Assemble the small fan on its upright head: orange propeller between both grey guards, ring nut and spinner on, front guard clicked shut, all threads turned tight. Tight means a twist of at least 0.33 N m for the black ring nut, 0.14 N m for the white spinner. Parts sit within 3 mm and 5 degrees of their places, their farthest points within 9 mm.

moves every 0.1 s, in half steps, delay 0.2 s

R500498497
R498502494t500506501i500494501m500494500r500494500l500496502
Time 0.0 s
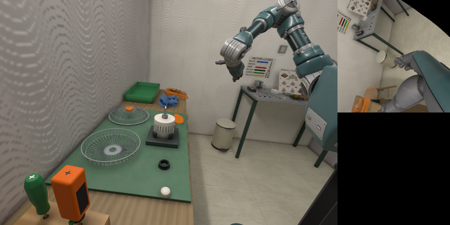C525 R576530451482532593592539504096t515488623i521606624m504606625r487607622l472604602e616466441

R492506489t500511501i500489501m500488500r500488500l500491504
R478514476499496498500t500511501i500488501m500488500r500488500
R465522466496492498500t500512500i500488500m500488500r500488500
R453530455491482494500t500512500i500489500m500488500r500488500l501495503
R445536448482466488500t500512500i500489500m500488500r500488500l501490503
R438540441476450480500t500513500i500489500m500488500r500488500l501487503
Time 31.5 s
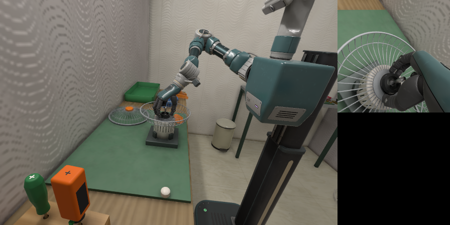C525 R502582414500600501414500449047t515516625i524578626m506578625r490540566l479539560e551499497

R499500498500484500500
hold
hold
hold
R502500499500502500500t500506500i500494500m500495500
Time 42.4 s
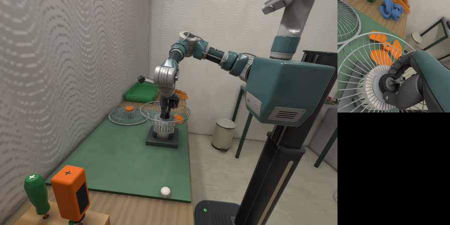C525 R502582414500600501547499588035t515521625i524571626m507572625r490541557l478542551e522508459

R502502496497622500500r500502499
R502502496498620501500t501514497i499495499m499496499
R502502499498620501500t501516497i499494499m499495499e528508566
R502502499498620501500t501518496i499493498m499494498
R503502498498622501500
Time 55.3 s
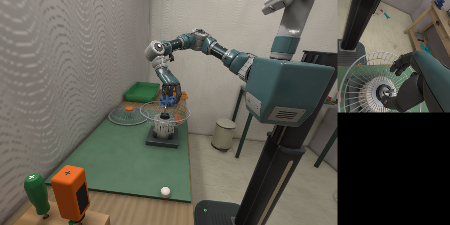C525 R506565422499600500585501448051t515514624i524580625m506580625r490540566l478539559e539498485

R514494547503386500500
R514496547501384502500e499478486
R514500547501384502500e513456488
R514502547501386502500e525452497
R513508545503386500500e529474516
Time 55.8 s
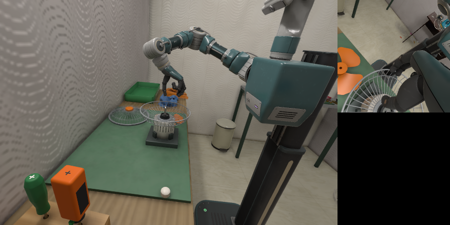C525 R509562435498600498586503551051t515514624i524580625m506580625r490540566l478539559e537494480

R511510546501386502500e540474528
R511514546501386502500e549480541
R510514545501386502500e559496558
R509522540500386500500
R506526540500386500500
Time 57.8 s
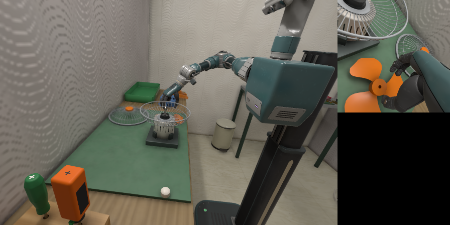C525 R509596461505600502407506462051t515514624i524580625m506580625r490540566l478539559e591525520

hold
hold
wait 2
R502500499
R502502499
R503508498
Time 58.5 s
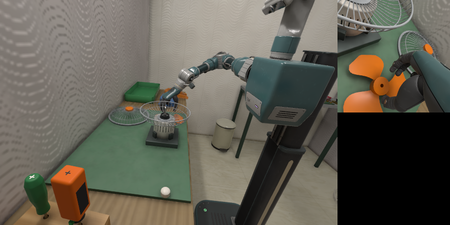C525 R509599462505600502407505463051t515514624i524580625m506580625r490540566l478539559e591526520

R504518495
R505532494498502501500
R505538494
R506536495
R502528496
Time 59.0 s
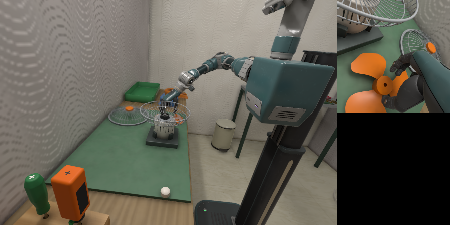C525 R509604461505600502407505464051t515514624i524580625m506580625r490540566l478539559e589527520

R500520497500502500500
R500512497
hold
hold
hold
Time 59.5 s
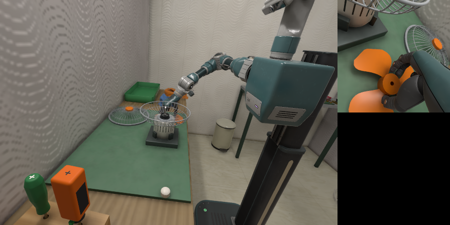C525 R510609461505600501407505464051t515513624i524580625m506580625r490540566l478539559e587528519

R502498499500498500500t500504500i500496500m500496500
Rt500505500i500495500m500495500
Ri500495500
R500498497t500505500i500495500m500495500
R500492497i500495500m500496500
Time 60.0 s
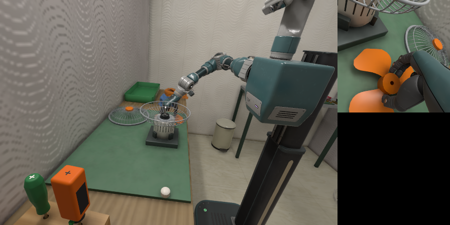C525 R510609461505600501407505464044t515516624i524576625m506575625r490540566l478539559e588528519

R502480499t500504500m500496500
R504458502t500501500i500499500m501500500
R505440511t501516497i499494499m500494498r500500499l501500499
R508422529t502530491i499487496m500488495r500500497l501500497
R510412545t503534489i498484496m499485495
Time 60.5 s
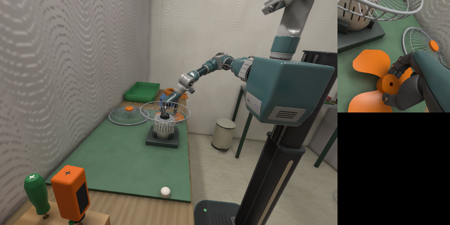C525 R510602462505600501407505464038t515520625i524572626m507572625r490540566l479539559e591527520

R512402548500498500500t502528491i498485496m499486495r500500497
R510396542500496500500t502527492m499485496r500500497l500500498
R505392521502494499500t502524493i499486497m500487496l500500498
R502392499t502521495i499488498m500489497r500500497l500501498
R496404471502496499500t501518496i499490498m500491497r500500497l501501498
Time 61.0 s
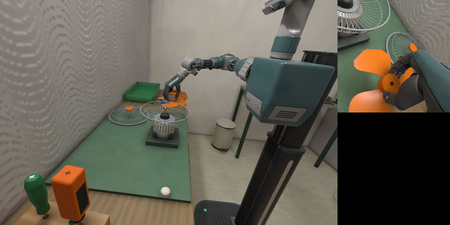C525 R512578473504600501408504462035t515522624i523572625m506571625r490540561l479539555e604529520

R493420446500496500500t501515497i499491498m500492498l500501498
R487442418t501513497i499492498m500493498r500501497l500501498
R483458398500496500500t501512498i500493499m500494499
R481476388500496500500l500501499e416452486
R481488385500496500500t501514497m500493498r499501499l500501499e410450478
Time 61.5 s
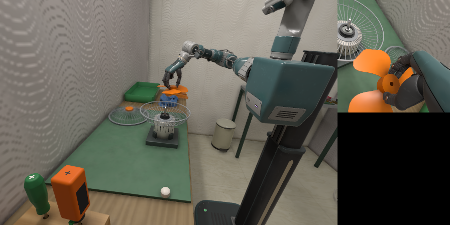C525 R509560458505600502409505459036t515521624i524572625m506571625r490541557l478541552e591522519

R481500385500496500500e408452472
R481506385r500501499e403460464
R482510390498496501500t501513497m500494498r500502499e407462456
R484510396
R488512412
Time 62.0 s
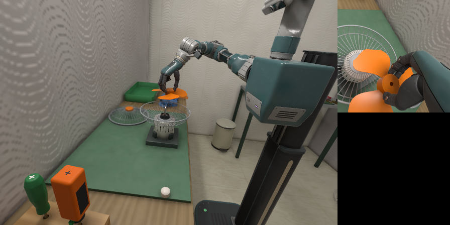C525 R504559430505600502411505456036t515521624i524572626m507571625r490542556l478542551e567510511

R491510430t501514497i498493498m499493498
R493506453t501515497i498492498
R496502471500498500500t502516497m499492498
R501500484t502518496i499491498m500492497
R503500493m500491497
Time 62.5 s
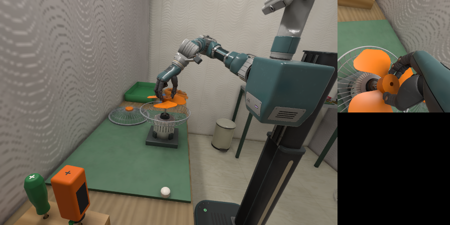C525 R502562415505600502411505455036t515521624i523572625m506571625r490543556l478542551e553505502

Rm500492497
Rt501519496
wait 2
R500502497
R500508497501500502500
R500514497502500503500
R500516497t500518496
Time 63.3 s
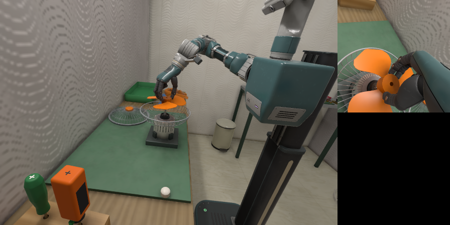C525 R501562414505600502411505454035t516521624i523572625m506571625r490543556l478542551e552506501

R502516496
R500514497
R502510496
hold
R503500498501500502500
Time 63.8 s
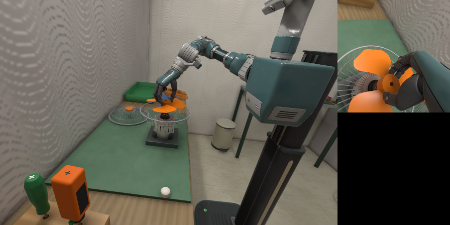C525 R501566414503600503411504454035t515521624i523572625m506571625r490543556l478542551e551507501

hold
hold
hold
R500506497
R500512497
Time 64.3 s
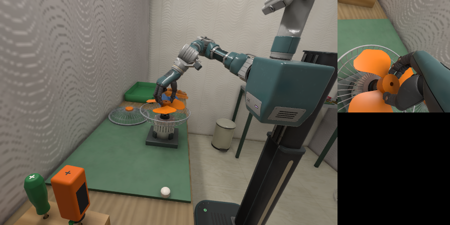C525 R501567414503600503411504454035t515521624i523571625m506571625r490543556l478542551e551507501

R503524498e498506501
R503530498
R503530498
R500524497
R500516497
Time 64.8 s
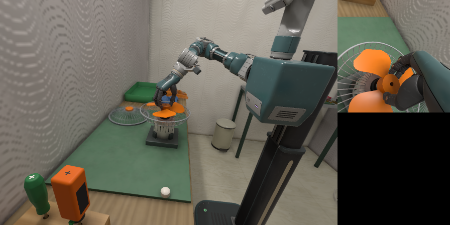C525 R501572414503600503411504454035t515521624i524571625m506571625r490543556l478542551e550509501

R502510499
R502504499
hold
hold
Rt501509499i500495499m500496499
R502498499t500501500i500500501m500499500
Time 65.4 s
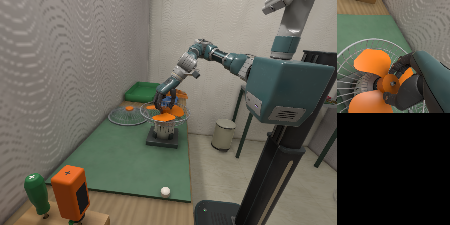C525 R501575414503600503411504454036t515521624i524572625m506571625r490543556l478542551e550511501

R503496498t500499500i500501500m500501500
R503494498t500499500i500501500m500501500
R502490496
R502484496
R503468493
R503454488
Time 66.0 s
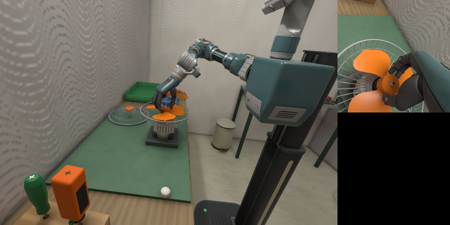C525 R501573414503600503411504454040t515518625i524573626m506573625r490543556l478542551e550510501

R504450468500498500500
R505460445t500501500m500501500r500500503l500500502
R506476417500494500500i500501500r500498506l501498505e451466442
R508490398498492501500r500496505l500498503
R509506390498490501500r500498505l501498505
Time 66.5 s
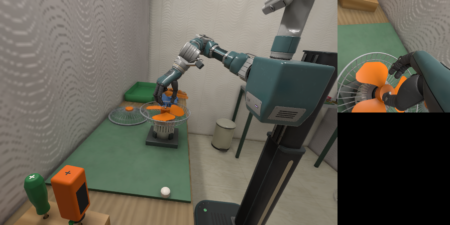C525 R502564405503600503412504453039t515519624i524573625m506573625r490543558l478542553e544503494

R509518390498490501500r500501503l500500503
R509532393498490501500r500501503
R505540395497490502500r500500502l500500502
R506550399497490502500l501499502e447524410
R505558405498490501500r500499501
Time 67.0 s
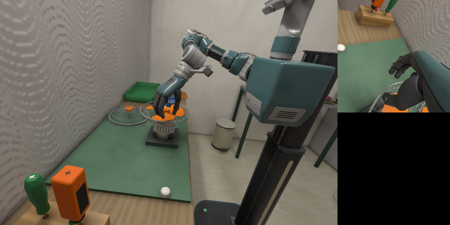C525 R504569378502600502416503445039t515519624i524574625m506573625r490541564l478540558e528503472

R504566410498490501500r500499501
R504572413498490501500
R505574415497490502500
R505574415497490502500
R505568418498490501500
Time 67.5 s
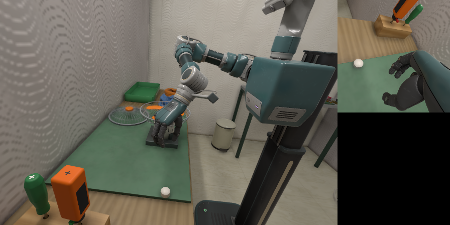C525 R505585355501600501421501438039t515519624i524574625m506573625r490540566l479539559e519513450

R504562423498492501500
R503550436498494501500
R503540449e497546458
R501526464e498544474
R502518479
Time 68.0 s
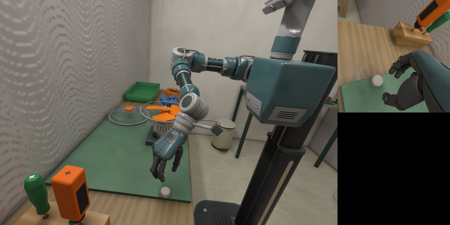C525 R505600338500600500426500433039t515519624i524574625m506573625r490540566l479539559e516525433

R500504490e500522497
hold
R503500500
hold
hold
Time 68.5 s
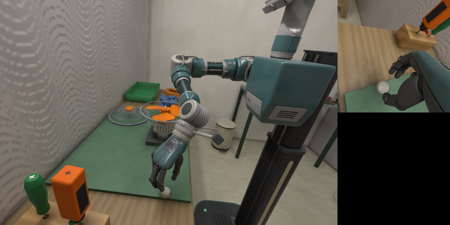C525 R505602335500600500425500433039t515519624i524574625m506573625r490540566l479539559e516530431

hold
hold
R500498500
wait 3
R503506500
R503516500e501526504
R501530502e503552508
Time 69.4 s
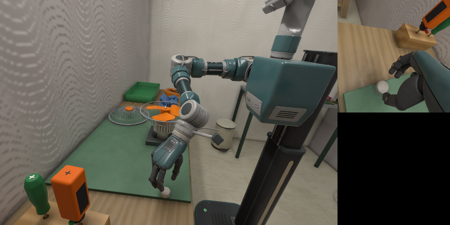C525 R505602335500600500425500433039t515519624i524574625m506573625r490540566l479539559e516531431

R498540501e506566508
R498538501e507560507
R502534499e508550504
R502522499e507540507
R502514499e506530505
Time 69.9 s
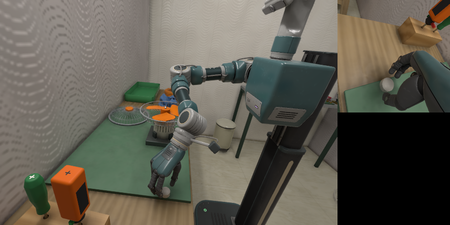C525 R505611335500600500425500433039t515519624i524574625m506573625r490540566l479539559e517544433

hold
hold
R502500499
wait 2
R503500500500498500500t500505500i500495500m500495500
hold
Rt499505500i500495500m500495500
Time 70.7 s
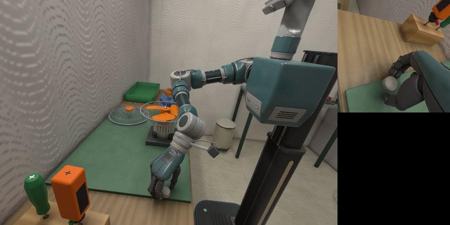C525 R505613335500600500425500433039t515519624i524574625m506573625r490540566l479539559e518547434

R502498499t499505500i500494500m500495500
R502490499
R503478500t500501500i500499500m501500500
R503456508t501512497i499495498m500495498r500500499l500500499
R501438519t502522493i498490497m500490496r500500497l500500497
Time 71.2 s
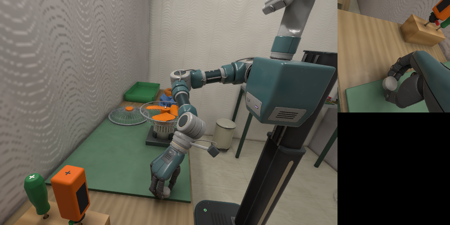C525 R505612335500600500426500433025t515526625i524566626m506566625r490540566l479539559e518546434

R501420539i498489497
R502412558t502518495r500500497
R501410573r500500497l501501497
R503414582500498500500
R504420588t502516495i499491497m499492497r500500497
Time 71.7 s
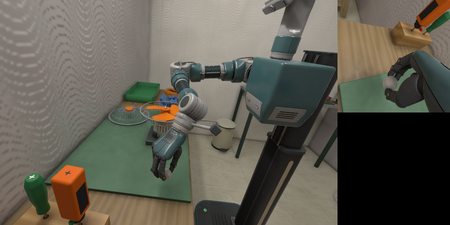C525 R505594344500600500426500433022t515529624i524566625m506565625r490540562l479539557e517534446

R504424591t501515496i499492498m500493498r500501497l500500498
R505430595502498499500t501513496m500494498l500500498
R504436598t501512497i499493498r500501498l500500498
R505444603500496500500t501511497i499493498r500501498l500501498
R505452605i499494498m500495498
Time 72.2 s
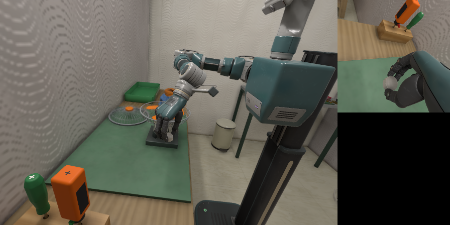C525 R505575367500600500427500432022t515528624i524565625m506565625r490541558l479540553e524522470

R504460611t501510497r499501499
R502468612502498499500r499501499l500501499
R498480610t501511497
R493492603t501514496i499493498m500494498r500502499
R490502589t502517495i498492498m500493497
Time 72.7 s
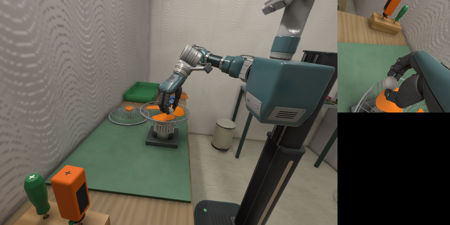C525 R505565395500600499428499430022t515528624i524565625m506565625r490542556l478541551e542520496

R486506569r500501500
R488508545i498491498m499492497
R492506526
R498504511
R501500502501500502500
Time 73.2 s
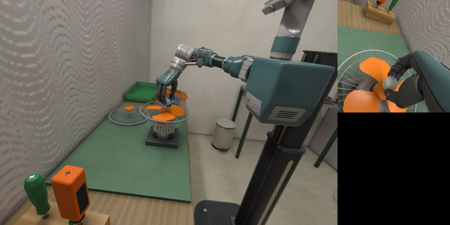C525 R502565414500600499429500430022t515528624i524565625m506565625r490543556l478542551e554523506

Rt501516496i499492498m500493498
hold
Rt501515496m500494498
Rt501513497
Rt501511497i499493498m500494498
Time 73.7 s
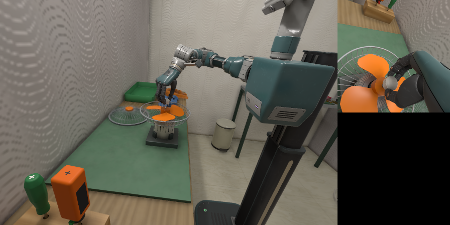C525 R502565415500600500429500430021t515529624i524565626m506565625r490543556l478542551e554523506

R502500496t501510498i499494498m501495498
Rt501509498m501496498
R502500496i499495499
Rt501509498m500497499
Rt501510498m500496499
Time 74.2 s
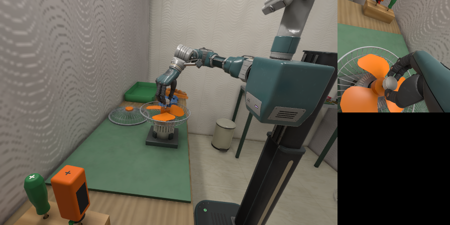C525 R502566414500600500429500430022t514527624i524565625m507565625r490543556l478542551e554523506

hold
R502502496
R502506496t501508498
R500512497t501507499i499496499m500496499
R500518497502500499500t501506499m500497499l500500501
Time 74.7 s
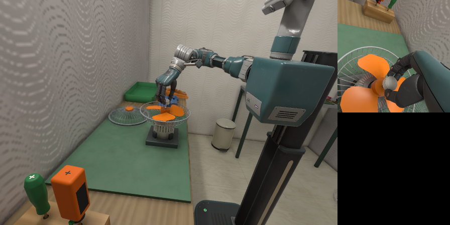C525 R502566414500600500429500430023t515528624i524565626m507565625r490543556l478542551e554523506

R500520497
R500518497r500499501
R502514499t500505499i499497499m500498499l501499501
Rr500499502l501499502
R503504498
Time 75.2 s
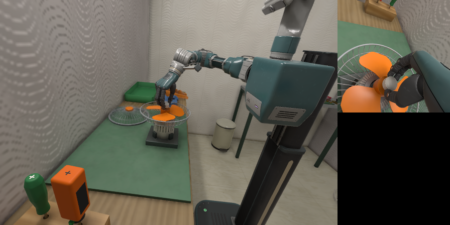C525 R501570414500600500429500430023t515527625i524565626m507565625r490543556l478542551e553525506

Ri500497499
Rt501507498i500496499m500497499
Rt501508498r500500499l500500499
Rt501509498i499495499m500496499r500501498l500501499
R502502496500504500500t501512497i499494498m499495498l500501498
R502502496500524500500e498490497
R503502498500548500500
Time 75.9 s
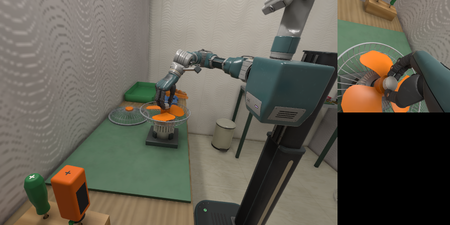C525 R501571414500600500428500431023t514527624i524565625m506565625r490543557l478542552e553525506

R503500498500578500500t502513497i499494499m500495499e470502479
R503500498499600498500t503515496i499493498m500494498r500500499
R502502496500614500500
R502502496500620500500t503513496
R502500496502622499500t503512497e414462404
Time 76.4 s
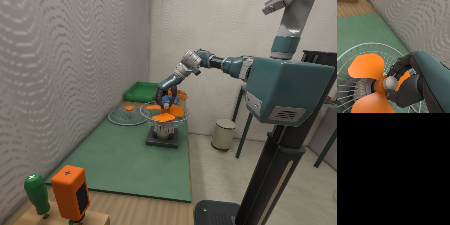C525 R502571414500600499400500501021t514528624i524565625m506565625r490543556l478542551e544524498

R502500496502622499500i498494499e426424398
R504500495502620499500t503513497e444396392
R504500495502620499500e463390394
R503500498502622499500i499493498e479394396
R503500498502622499500e493400399
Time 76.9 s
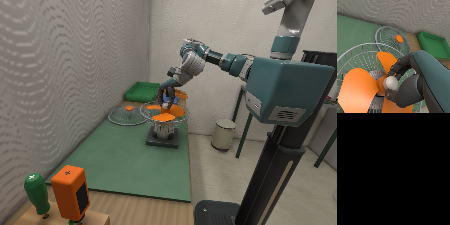C525 R502571414500600499441501581021t514529624i524566625m506565625r490543556l478542551e528507473

R503500498500622500500t502511497m501495499e501420413
R502500499499622498500e495466442
R502500499499622498500t501510498
R502500499499620498500
R503500498500620500500i499494499e494520512
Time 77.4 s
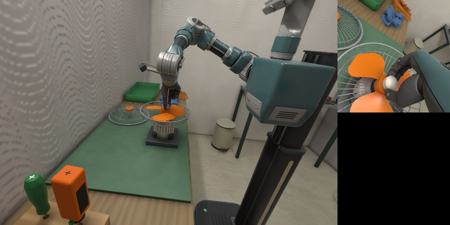C525 R502571414500600500541500591022t515528624i524565625m507565625r490543556l478542551e527492456

R503500498500620500500t502510498m500496499
R503500498500620500500t502509498i499495499
R502500499497618500500t502508498i499496499m500497499
R503500500498618501500t501507498m500498499
R503498500498620501500t501506498i499497499m500499499r500500501l501500501
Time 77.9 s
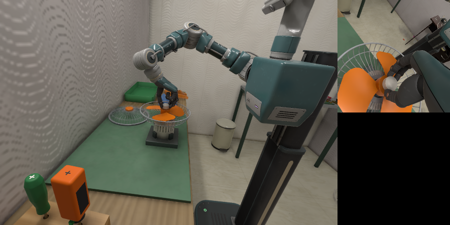C525 R502571414500600500599500512022t515527624i524565625m507565625r490543556l478542551e527496464

R504498499500620500500m500499500r500500502
R504498499500618500500t502508498m500498499
R504498499500600500500t503512498i499495499m500495499e554502575
R504498499498578501500t504516496i498493498m499493498r500500499
R503498498498546501500l500500499
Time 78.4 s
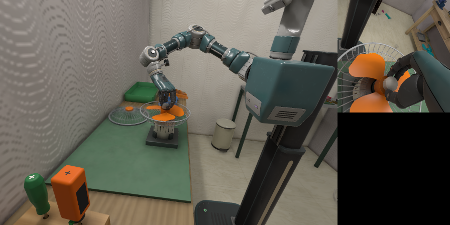C525 R502571414501600501564500423023t513527624i524565625m507565625r490543558l479542552e538496483

Rt504514496
Rt504511497i499494498m500495498
Rt503510497m501496498r499501499
Rt502510498i499495499
Rt501506499i500497499m500498499
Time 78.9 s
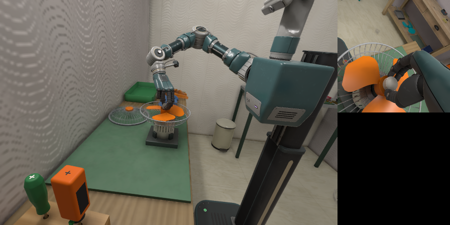C525 R501571414501600500547500412022t515527624i523565625m506565625r490543556l478542551e542496487

R504498499501498502500t500501500i500499500m499500500r501499500
R504498499501494502500t500499500i500501500m499501500
R504498499500486500500t500499500i500502500m500501500
R503498498500472500500t500498500i500503500m500502500
R500500497500448500500t500498500i500503500m500502500
R500500497501422502500t501496500i500504500m500505500r499500503l500499501
